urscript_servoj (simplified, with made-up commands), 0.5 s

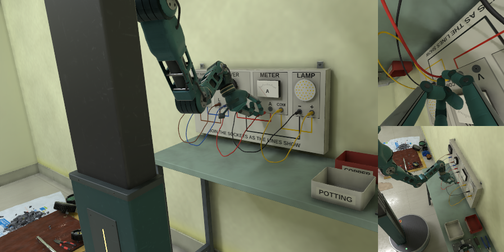R joints -14 25 86 -31 -113 8, 598 -9 1035, 66 -43 -62, 74 25 62, 17, tips 0 29 106, 9 5 154, -9 5 154. Torso joints 824. Base. Camera -543 -621 1357, 73 63 -26, 63 -77 -9
servoj([-0.2509, 0.4286, 1.4996, -0.5480, -1.9726, 0.1479])
rq_move(225)
set_thumb([0.000, 0.029, 0.106])
set_index([0.009, 0.005, 0.154])
set_middle([-0.009, 0.005, 0.154])
set_torso([0.824])
set_base([0.000, 0.000, 0.0000])

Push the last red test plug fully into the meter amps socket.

servoj([-0.2393, 0.4755, 1.4431, -0.5614, -1.9744, 0.0858])
rq_move(221)
set_index([-0.010, -0.006, 0.141])
set_middle([0.010, -0.006, 0.142])
